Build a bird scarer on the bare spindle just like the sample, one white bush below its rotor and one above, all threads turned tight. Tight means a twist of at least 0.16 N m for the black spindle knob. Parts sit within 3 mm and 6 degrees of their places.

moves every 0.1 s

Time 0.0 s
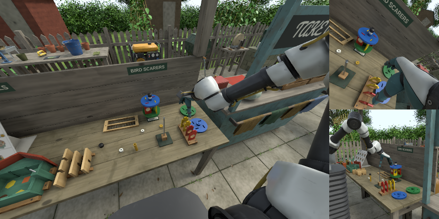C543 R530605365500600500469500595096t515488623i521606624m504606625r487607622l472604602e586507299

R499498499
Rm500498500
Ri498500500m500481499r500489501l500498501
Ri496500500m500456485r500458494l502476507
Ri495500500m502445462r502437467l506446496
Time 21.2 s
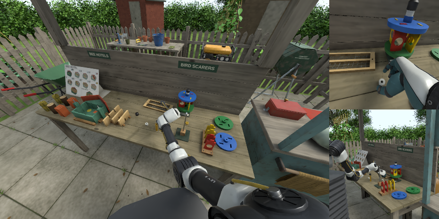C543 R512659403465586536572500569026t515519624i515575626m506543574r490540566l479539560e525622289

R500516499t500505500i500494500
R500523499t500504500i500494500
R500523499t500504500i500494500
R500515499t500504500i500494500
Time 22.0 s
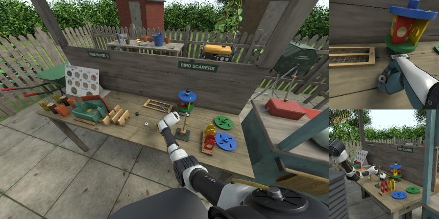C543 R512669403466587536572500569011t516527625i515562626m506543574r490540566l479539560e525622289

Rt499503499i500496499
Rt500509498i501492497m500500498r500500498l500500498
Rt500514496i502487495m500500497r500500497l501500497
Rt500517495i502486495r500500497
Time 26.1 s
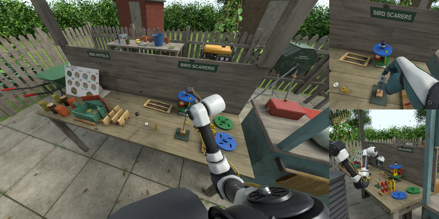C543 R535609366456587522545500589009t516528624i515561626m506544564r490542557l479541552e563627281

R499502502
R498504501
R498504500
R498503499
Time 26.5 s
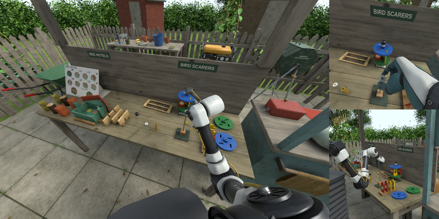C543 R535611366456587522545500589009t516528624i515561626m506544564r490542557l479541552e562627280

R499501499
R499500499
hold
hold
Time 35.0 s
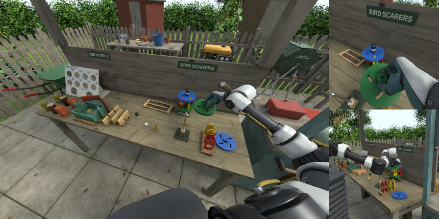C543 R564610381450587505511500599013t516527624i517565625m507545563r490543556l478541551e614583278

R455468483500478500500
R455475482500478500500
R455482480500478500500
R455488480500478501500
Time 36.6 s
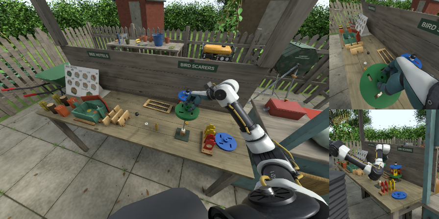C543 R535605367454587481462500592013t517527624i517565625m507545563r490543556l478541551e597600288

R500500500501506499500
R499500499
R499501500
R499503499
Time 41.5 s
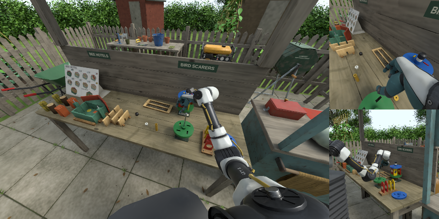C543 R524621385453587484468500595029t516516624i515577626m506543574r490540566l479539559e568615297

R471486509l500500501
R484494505
R493497502
hold
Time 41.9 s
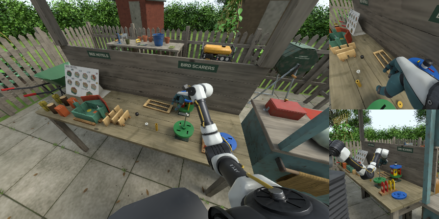C543 R518619387453587484469500595029t516516624i515577626m506543574r490540566l478539560e559614300

hold
hold
hold
B500501499
B502508494
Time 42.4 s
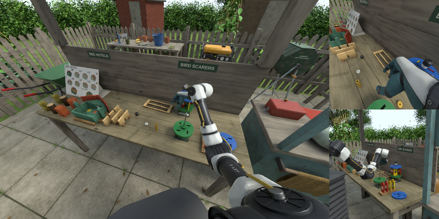C543 R518619387453587484469500595029t516516624i515577626m506543574r490540566l478539560e559614301

B504520484
B508535473
B511548463
B513558456
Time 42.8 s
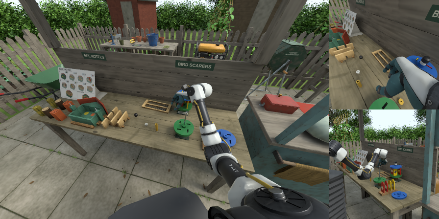C543 R516619387453587484469500595029t516516624i515577626m506543574r490540566l478539560e555614300

B514562452
B514560453
B513554457
B511546464
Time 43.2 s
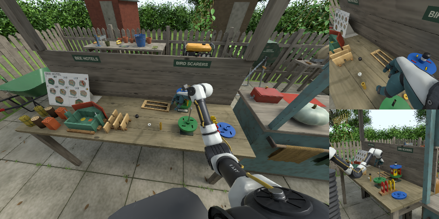C543 R518619387453587485469500595029t516516624i515577626m506543574r490540566l478539560e560614301

B507533474
B504519485
hold
hold
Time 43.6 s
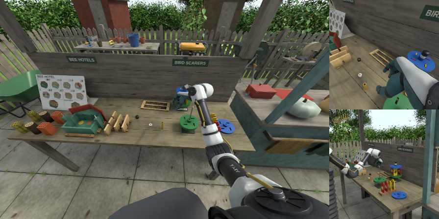C543 R519619387453587485469500595029t516516624i515577626m506543574r490540566l478539560e562614301

hold
hold
R495497498
hold
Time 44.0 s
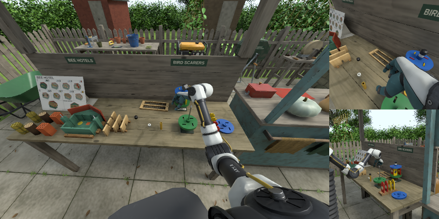C543 R518619387453587484469500595029t516516624i515577626m506543574r490540566l478539560e558614300

hold
hold
hold
hold
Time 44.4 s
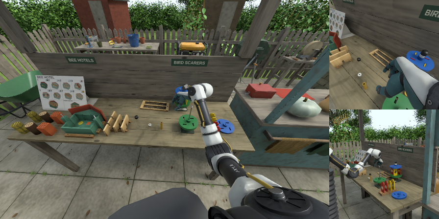C543 R518619387453587484469500595029t516516624i515577626m506543574r490540566l478539560e559614301

hold
R488510495
R477523492
R465537488
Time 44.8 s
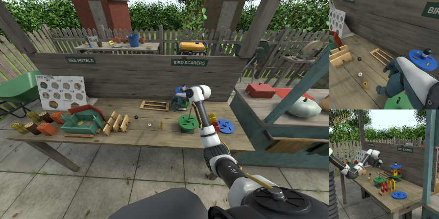C543 R514623386453587484469500595029t516516624i515577626m506543574r490540566l478539560e555617299

R462541487
R460544485
R463543486
R473535490
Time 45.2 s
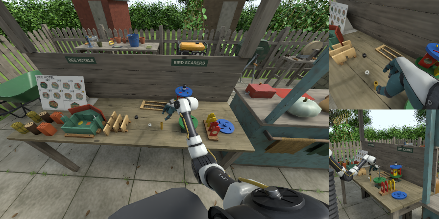C543 R500640381453587484468500595029t516516624i515577626m506543574r490540566l478539560e543624290

R485525494
R494514498
R498507499
R499501499
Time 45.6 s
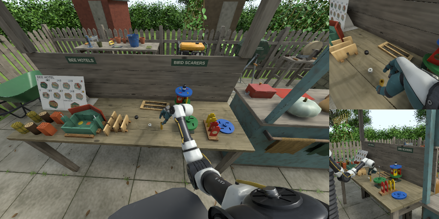C543 R497648380453587484469500595029t516516624i515577626m506543574r490540566l478539560e539625288

hold
hold
hold
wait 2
R500507499t500505500i500494500
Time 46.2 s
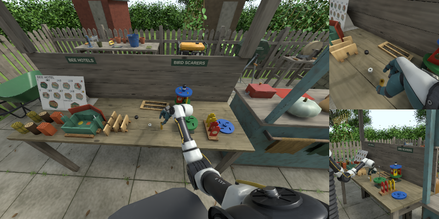C543 R497648380453587484469500595028t516517624i515577626m506543574r490540566l478539560e539625287

R500516499
R500524498500501500500t499505500i499494500
R500524498t499504500i499494500
R500522498t500504500i500494500
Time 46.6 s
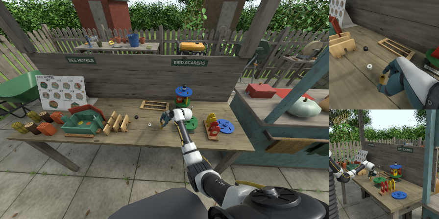C543 R497657380453587485469500595019t515523624i515570626m506543574r490540566l478539560e539626286

R500519499t500504500i500493500
R499511499t500504500i501493500
Rt500504500i501493500
R499499499500500500500t500505500i501493500
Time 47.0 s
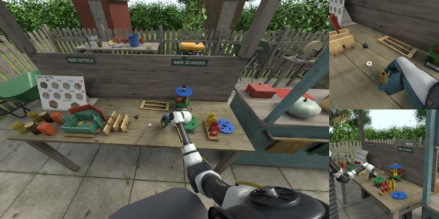C543 R497661380453587485469500595010t515527624i516561626m506543574r490540566l478539560e539627285

Rt500505500i500493500
Rt500505500i501493500
Rt500501500i500496499
Rt500507498i501490496m500500499r500500499l501500499
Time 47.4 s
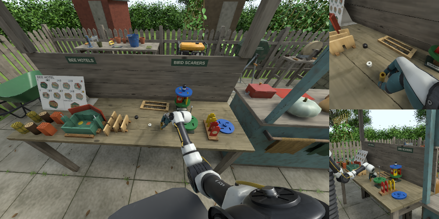C543 R497661380452587484469500595006t515529625i516557627m506543574r490540566l478539560e539627285

Rt501514495i502484493m501500497r500500497l501500497
Rt501519494i503482493
Rt502519494i503484493m500500497r500500497l501500497
Rt502519494i503483493m500500497r500500497l501501497
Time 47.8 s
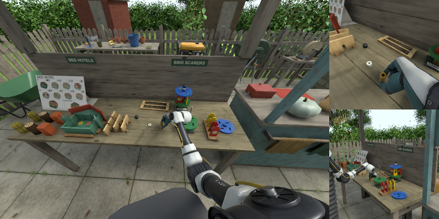C543 R497661380453587484469500595005t515530624i516556626m506543570r490540563l479539556e539627285

Rm500500497
R499497499m500500497r500500497l500500498
R500493499m500500497r500500497l500500498
R501482499
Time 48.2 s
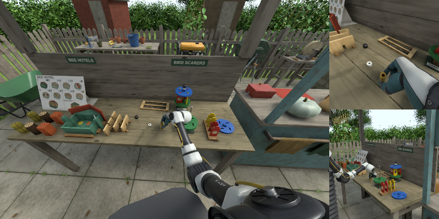C543 R497660380453587484469500595005t515530624i516556626m506543567r491540559l479540553e539627285

R504468500m500500497r499501497l500501498
R513455501
R523448503
R531446503m500501498r500501499l500501499
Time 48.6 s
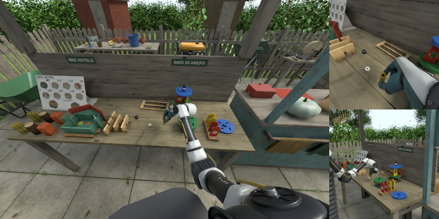C543 R503644381453587485470500595005t515530624i516556626m507544564r490541557l479540552e544625288

R534446503
R537447502
R539447501r500502499l500501500
R542451499
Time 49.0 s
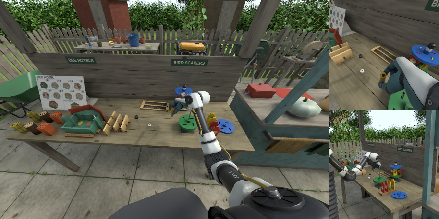C543 R517625382453587485470500595005t515530624i516556626m507545563r490543556l478542551e558620294

R544452498
R546453498
R545453498
R543454499
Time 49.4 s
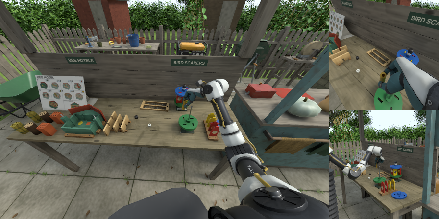C543 R534608382453587485469500595005t515530624i516556626m507545563r490543556l478542551e578609298

R539458500
R530474500
R519491499
R508503499
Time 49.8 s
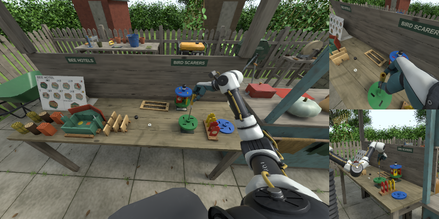C543 R545600382453587484469500595005t515530624i516556626m507545563r490543556l478542551e589599298

R502504499
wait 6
R499498498
hold
hold
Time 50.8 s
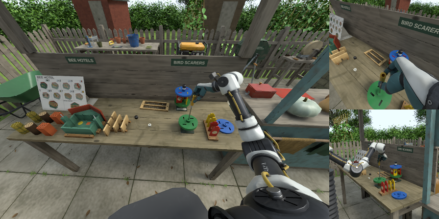C543 R545601382452587484469500595005t515530624i516556626m507545563r490543556l478542551e590599297

hold
R499500500498500498500
R498502501497500497500
R497504501497500497500
R498505499t503518494
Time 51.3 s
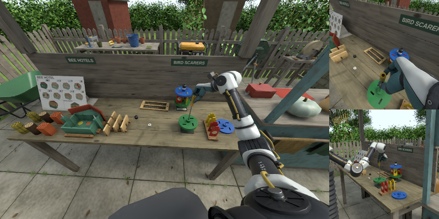C543 R545603383455587482469504595005t515530624i516556626m507545563r490543556l478542551e587600299

R499504498
R500502498
hold
hold
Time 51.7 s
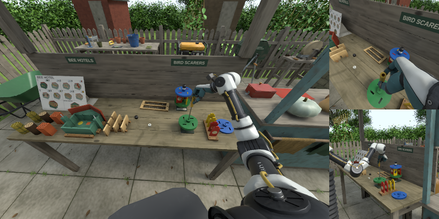C543 R545605382455588482469504595005t515530624i516556626m507545563r490543556l478542551e587601299

hold
R499510499
R499523498
R499534498
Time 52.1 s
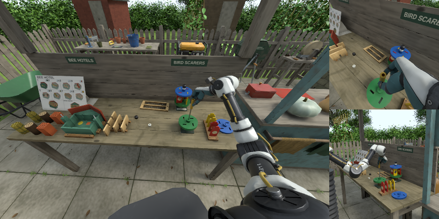C543 R545610382455588481469504595005t515530624i516556626m507545563r490543556l478542551e587602297

R499535499
R499537499
R499537499501500500500
R499537498
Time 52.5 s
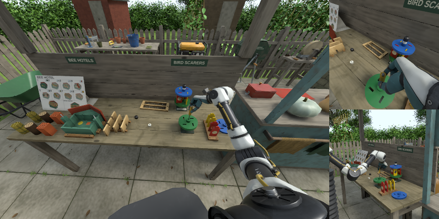C543 R545625383455588482469504595005t515530624i516556626m507545563r490543556l478542551e585607293

R499534498
R499527498
R499518499
R499509499
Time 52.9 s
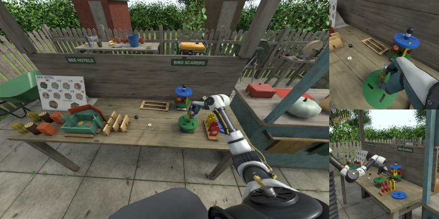C543 R545635382455588482469504595005t515530624i516556626m507545563r490543556l478542551e583611290

R500503499
R500500499
hold
hold
hold
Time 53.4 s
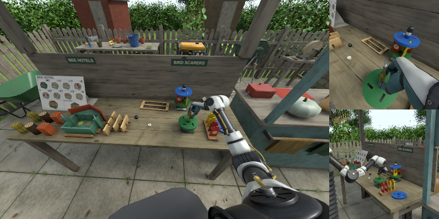C543 R545636383455588482469504595005t515530624i516556626m507545563r490543556l478542551e583612290

Rt502516495i502489496
Rt501505500i501502501m500497509r500500501
Rt500487503i502524503m498506538r500499502l501499501
Rt499468501i505539501m498538558r500497506l501498503
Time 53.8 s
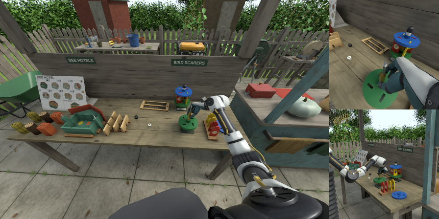C543 R545636383455588482469504595017t515524626i517570628m506543589r490542557l478541552e583612290

Rt499464499i505538499m498561549r500498508l501498506
Rt500473497i505522497m499555523r500500505l500499504
Rt501485497i504513497m503529503r500501503
Rt500492498m502510499r500500502l500500502
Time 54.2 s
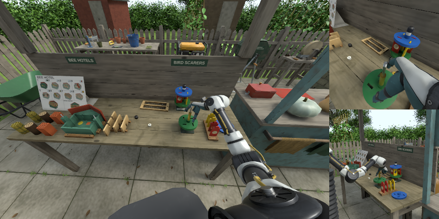C543 R545636383455588482469504595096t515490624i523602625m505604626r490541564l478540556e583612290

R499498498t500496499
Ri500503499
Rr500499501l500500501
R502492500t500511501i500488500m500488500l500499502
R508482502i500488501
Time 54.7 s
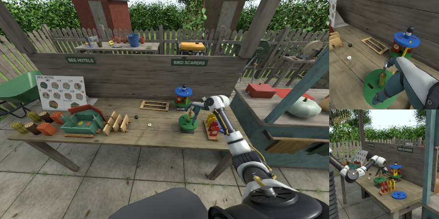C543 R545636382455588482469504595096t515490624i524602625m506603625r490540566l478539559e583612290

R515474502501501497500t500514501i500488500m500488500
R520475498502502493500t500512500i500489500m500488500
R523483491502504489500t500513500i500488500m500488500
R525492484502506485500t500512500i500489500m500488500
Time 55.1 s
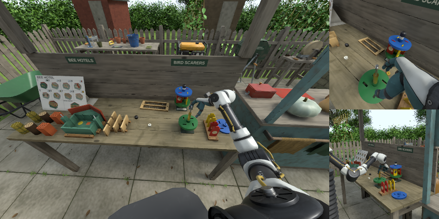C543 R552628382462591485472504596062t515508624i524584626m506586625r490540566l478539560e589607290

R526498481503507482500t500511500i500489500m500488500
R526501480503507480500t500510500i500488500m500488500
R526501481503507479500t500509500i500495500m500495500
R525501481503507480500t500502500i500496500m500495500
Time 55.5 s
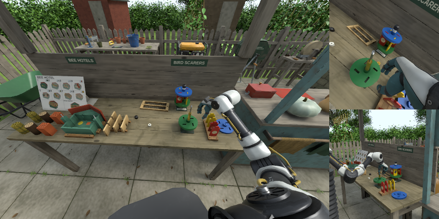C543 R563629376484598491483506598036t515520625i524571626m506572625r490540566l478539560e597606283

R524502482503507480500t500503500i500498500
R525503481503507480500m500498500
R525502482503507480500t500508499i500495499m500496499r500500498l501501498
R526502481503507480500t500503499i500498499m500498499r499500500l501500500
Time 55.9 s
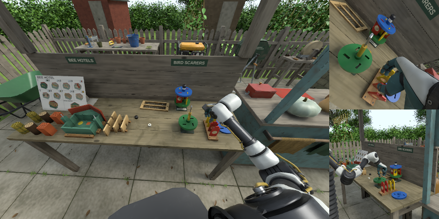C543 R574630370509600496493504600030t515524624i524568625m506569625r490540566l479539559e601605276

R525503482502506480500t500501500i500501500m501500500
R524505483502506481500t500498501m500502501r500500501l500500501
R519508486502505484500
R513510490502504489500t500499500
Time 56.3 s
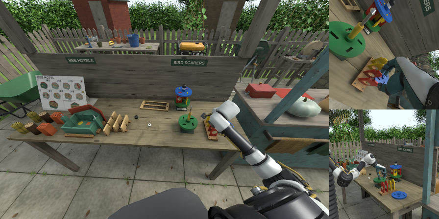C543 R585632364533594498502501600029t515525625i524569625m506569626r490540566l479539560e601608270

R507509494501502494500
R502507497
R500503500
hold
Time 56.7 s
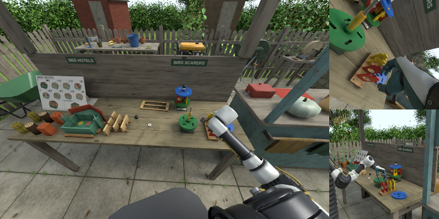C543 R587635362538593499504500600030t515524624i524569625m506569626r490540566l479539560e600611268

hold
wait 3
R498499500
hold
hold
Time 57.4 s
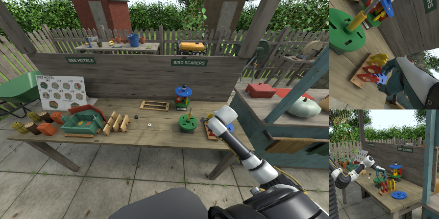C543 R587635363537593499504500600030t515524624i524569625m506569626r490540566l479539560e599611268

hold
R499506500t500505500i500495500m500494500
R499514500
R499519500t500505500i500495500m500494499
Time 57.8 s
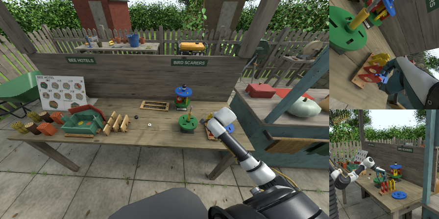C543 R587639363537593499504500600021t515528624i524565625m506564626r490540566l479539560e598613267

R499516500t500504500i500495500m500494499
R499510500t500504500i500495500m500495500
Rt500504500i500495500m500496500
Rt500504500i500495500m500495500
